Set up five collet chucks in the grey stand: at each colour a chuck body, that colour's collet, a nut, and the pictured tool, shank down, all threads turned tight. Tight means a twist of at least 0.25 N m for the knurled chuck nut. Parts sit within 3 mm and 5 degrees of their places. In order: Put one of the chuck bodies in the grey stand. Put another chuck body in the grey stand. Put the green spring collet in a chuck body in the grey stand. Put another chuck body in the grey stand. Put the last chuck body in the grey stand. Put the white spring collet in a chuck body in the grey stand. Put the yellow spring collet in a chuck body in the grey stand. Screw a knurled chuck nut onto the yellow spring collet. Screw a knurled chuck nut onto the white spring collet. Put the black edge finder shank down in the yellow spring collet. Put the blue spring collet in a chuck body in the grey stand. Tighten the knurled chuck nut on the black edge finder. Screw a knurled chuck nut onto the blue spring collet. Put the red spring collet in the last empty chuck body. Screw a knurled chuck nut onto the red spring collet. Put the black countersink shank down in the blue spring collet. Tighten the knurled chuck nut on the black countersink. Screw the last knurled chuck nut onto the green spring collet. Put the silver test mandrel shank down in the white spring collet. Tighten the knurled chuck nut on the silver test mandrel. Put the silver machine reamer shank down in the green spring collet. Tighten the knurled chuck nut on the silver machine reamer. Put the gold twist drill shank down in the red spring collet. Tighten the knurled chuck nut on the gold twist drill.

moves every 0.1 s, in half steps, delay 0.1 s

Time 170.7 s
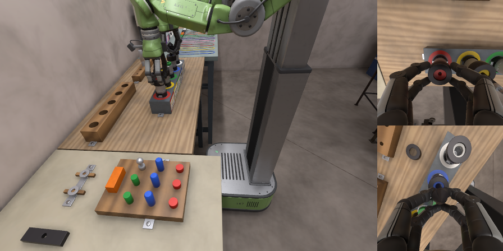C539 R477571480503600506591495540009t518486646i518512647m482507644r482497643e545527499 L467577418500600500511501599037t518526646i518473646m482473646r482526646e542526405

R502516500t500503499i500493497m500496498r500504498 L504498500500546500500t500496500i500504500m500504500r500501500
R504504500t500499500i500501500m500501500r500499500 L502500500500588500500t500499500i500501500m500501500r500499500
Rt500499500i500501500m500501500r500499500 L502500500500610500500t500495498i500510497m500509497r500490497
R504502502500494500500t500498500i500502500m500501500r500498500 L502500500500616500500t500488496i500519494m500518494r500480493
R504500508498466498500t500498500i500502500m500502500r500498500 L502500500500616500500t500484494i500524491m500523492r500476491
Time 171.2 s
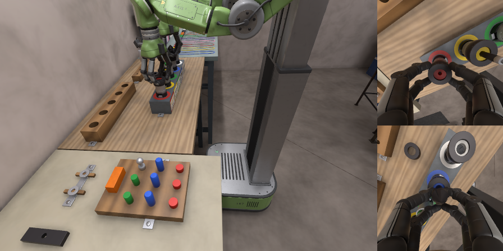C539 R477574480503600506591495541013t518485646i518514647m482509645r482495644e546529499 L467577418500600500567500574033t519524646i518475646m482475646r482524646e542528405

R505500514496434498500t500493500i500507499m500507500r500492500 L502498500500616500500i500523492
R499500516492418500500t500486501i500512500m500514502r500483502 L502498500500616500500m500521493r500478492
R493500518492414500500t500479501i500516500m500518502r500478502 L502498500500616500500t499486495
R491500515492414500500t500478500i500512500m500515501r500482502 L502498500498616500500
R492502508494414502500t500493500i500508500 L502498500498616500500
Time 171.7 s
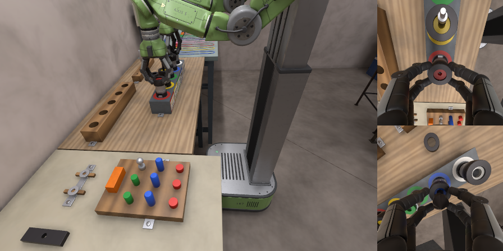C539 R476574483501600502551498586042t518468647i518526647m482524646r482477646e548527501 L467577418500600500598500480031t519523646i518476646m482477646r482524646e541533405

R496506502496414502500t500504500i500503500m500505500 L502498500500616500500
R500514502500416502500r500498500e504502502 L502498500500616500500e496506500
R502516500500416502500 L502498500500616500500
R502512500500420500500i500497500m500498500r500502500 L502498500498616500500e496502500
R502504500500446500500t500506500i500495500m500496500r500504500e500504500 L502498500498616500500e498498500
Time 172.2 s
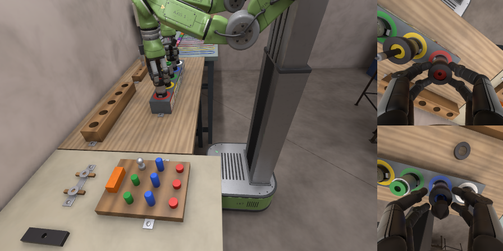C539 R475577484500600500477500597047t518468646i518531646m482531646r482470646e549526501 L467577418500600500532500405031t519523646i518476646m482477646r482524646e540536405

R502502500500476500500t500510500 L502498500498616500500
Rt500505500i500495500m500496500r500504500 L502498500500616500500e498500500
Rt500505500i500495500m500496500r500504500 L502498500500616500500
Rt500499500i500499500m500501500r500504500 L502498500500616500500e498498500
Rt500506498i500492498m500492498r500507498 L502498500498616500500e498498500
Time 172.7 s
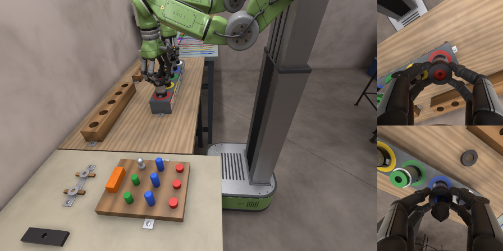C539 R474577484500600500460500592035t518475647i518526647m482527647r482475646e549526501 L467577418500600500434500425031t519523646i518476646m482477646r482524646e540536405

Rt500512496i500483495m500483495r500516495 L502498500498616500500e500498500
Rt500517494i500476491m500476492r500522492 L504498500500616500500e500502500
L504498500500616500500e500502500
Ri500479492 L502498500500616500500
L502498500500616500500
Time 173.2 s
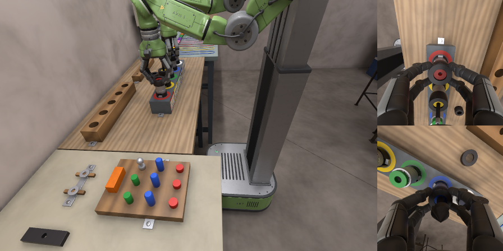C539 R474577484500600500460500592030t519478646i518524646m482525646r482477646e549526501 L467577418500600500402500519031t519523646i518476646m482477646r482524646e540536405

L504498500500608502500
L502498500500570502500
L502498500500528500500
hold
hold
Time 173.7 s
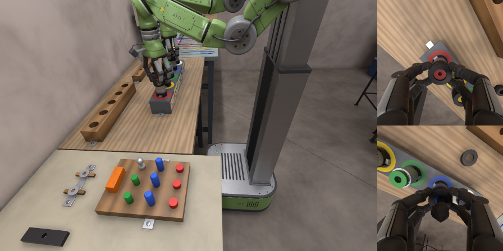C539 R474577484500600500460500592030t519478646i518524646m482525646r482477646e549526501 L467578418500600500432500573031t519523646i518476646m482477646r482524646e539539405

hold
hold
R504496500
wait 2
R504498498500516500500t499517493i500475490m500474490r500524490
R504498498500536500500t499522491i500468486m500468486r500531486
R504498500500568500500t499523490i500467485m500466485r500532485
R504498500500594500500
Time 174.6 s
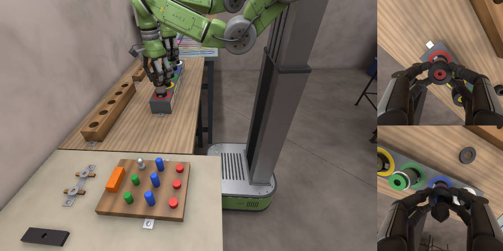C539 R474577484500600500471500596030t519478646i518524646m482525646r482478646e549527501 L467578418500600500432500573031t519523646i518476646m482477646r482524646e539539405

R504498500500608500500
R504498500500612500500
R504498498500614500500
R504498498500614500500
R504498498500612500500
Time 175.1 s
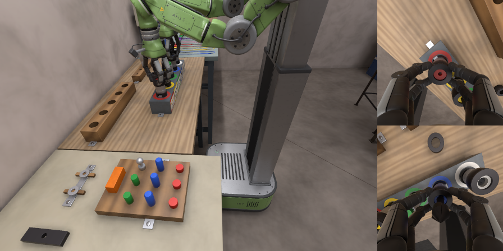C539 R474577484500600500559500581029t519478645i518523646m482524646r482478645e548531501 L467578418500600500431500573031t519523646i518476646m482477646r482524646e539539405

R504498498500612500500
R504498498500612500500
R504498498500614500500
R504498498498614500500
R504498498498612500500e496504500
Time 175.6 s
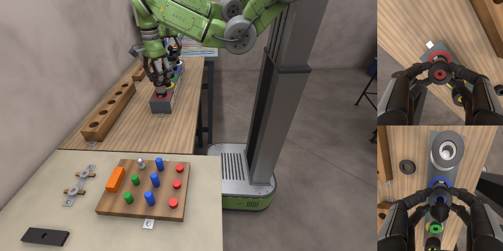C539 R474577484500600500600501494029t519478645i518523646m482524646r482478645e547537500 L467578418500600500431500573031t519523646i518476646m482477646r482524646e539539405

R504498498500612498500e498494500
R504496498500612498500e498496500
R504496498500612500500e498500500
R504496498498610500500e500496500 Le498502500
R504496498498594500500
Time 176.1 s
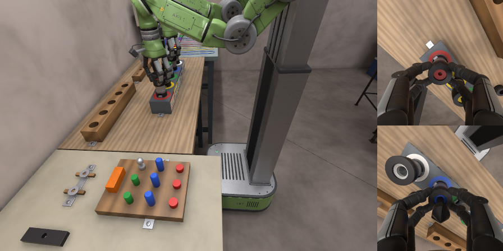C539 R475578484500600500550501413028t519478646i518523646m482524646r482478645e547537500 L467578418500600500431500573031t519523646i518476646m482477646r482524646e539539405

R504496498500574500500
R502496498500550500500 Li501522492m501521493r501478493
R502496498498532500500
R504496500498524500500
R504496498500522500500 Li501522491m501521492r501478492
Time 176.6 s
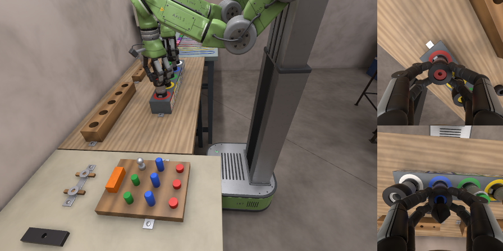C539 R475578484500600500495500400028t519478645i518523646m482524646r482477645e546539500 L467577418500600500431500573031t519523646i518476646m482477646r482524646e539539405

R502496498500522500500 Li501522491m501521492r501478492
R502496498500526500500 Li501522491m501521492r501478492
R504496500500540500500t499522491i501468485m501467485r501532485 Li501522492m501521493r501478493
R504496500500550500500i501468485m501467485r501532485 Li501522492m501521493r501478493
R502496500500544500500i501468485m501467485r501532485 Li501522492m501521493r501478493
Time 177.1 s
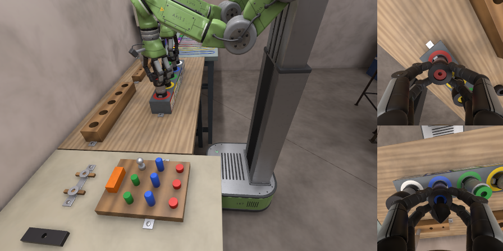C539 R475578484500600500473500404028t519478645i518523646m482524646r482478645e546540500 L467578418500600500431500573031t519523646i518476646m482477646r482523646e539539405

R502496498500534500500i501468485m501467485r501532485 Li501522491m501521492r501478492
R502498500500498500500i501468485m501467485r501532485 Li501522492m501521492r501478492
Ri501468485m501467485r501532485 Li501522492m501521492r501478492
Ri501468485m501467485r501532485 Li501522492m501521493r501478492
Ri501468485m501467485r501532485 Li501522492m501521493r501478492
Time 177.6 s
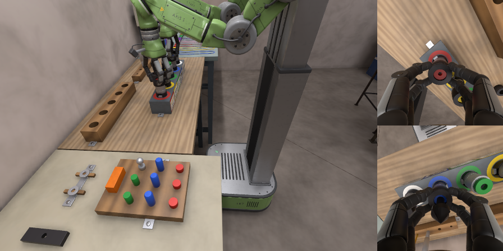C539 R475578484500600500460500408028t520479645i518523646m482524646r482478645e546540500 L467577418500600500431500573031t519523646i518476646m482477646r482524646e539539405

Ri501468485m501467485r501532485 Li501522492m501521493r501478492
Rt499520492i501471487m501470487r501529487 Lt499488496i501520493m501519493r501480493
R504498500t499509497i501486496m501486496r501514496 L502498500500498500500t500494499i501509498m501509498r501491498
R504498500500498500500t500499500i500500501m500500501r500500501 L502498500500496500500t500501500i500500501m500500501r500500501
Rt500499500i500501500m500501500r500499500 Li500499500m500499500r500501500
R504496500t500499500i500501500m500501500r500499500e504490502 L502496500t500501500i500499500m500499500r500502500e498502500
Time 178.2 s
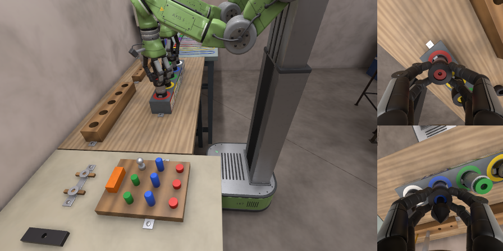C539 R475577484500600500460500408030t520478646i518524646m482525646r482476646e546540500 L467577418500600500431500572033t519524646i518475646m482476646r482524647e539539405

R504480500500500500500t500498500i500502499m500501499r500499499 L496484504500494500500t500502499i500498499m500498499r500502499
R502456500t500496499i500503499m500502499r500497499 L489468511500486500500t500503499i500497499m500497499r500503499
R502436502t499494501i500505500m500504500r500495500 L475466521500474500500t500505500i500496500m500496500r500505500
R500430504t499495501 L460476534500462500500t500502501m500499500r500503500
R491438515 L443492551500444502500t500504501i500496500m500497500r500504500
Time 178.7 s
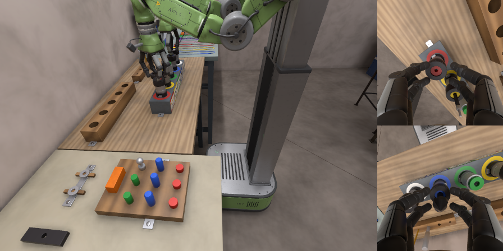C539 R475570484500600500461500408039t520473646i518527646m482528646r482473646e545534500 L464573420500600500423500564041t519528645i518472646m482471646r482528646e535536406

R479454525 L434502570500428502500i500498500m500498500
R466476546t500499500i500501500 L436510580500424500500r500502500
R458494566t500499500i500501500 L448516581500428500500
R459506586t500493500i500507500m500506500r500494500 L461526584500430502500
R463510598t500492500i500507500m500507500r500493500 L469536594500428504500
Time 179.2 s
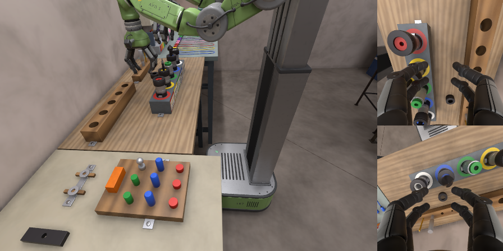C539 R468560493500600500461500408045t519470647i518531646m482531646r482469646e540525501 L449574438501600499401501511047t519532646i518468646m482469646r482532646e519530413

R472514606 L479542601500424504500
R480514609i500503500r500496500 L488544603502422502500
R484516611 L496546604502422502500
R486516611 L500548606502422502500
R486514605 L506548606502422502500
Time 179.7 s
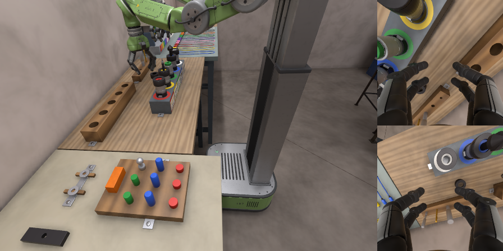C539 R460564520500600499461499408060t519462647i518537646m482537646r482462646e532526507 L443584463501600499416500446048t519532646i518468646m482468646r482532646e509527425

R485514597 L512546606502420502500
R486510577 L513544599500424502500
R489506555e485504515 L515540593502430502500e475464563
R496502530 L514532575502442502500e479468553
L511524551502458502500e484478541
